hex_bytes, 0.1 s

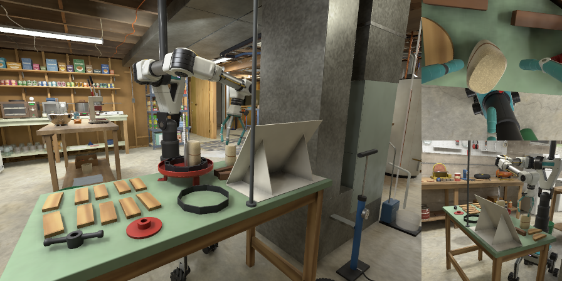R 101 210 1117, -17 99 -4, -96 -17 -20, 92, tips 0 -53 199, 45 26 199, -45 26 199. Base. Camera 342, 0 18 98, 100 1 0

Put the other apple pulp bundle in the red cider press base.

8027ED86D80C7DF81C78B800800800800800800800800800800800800
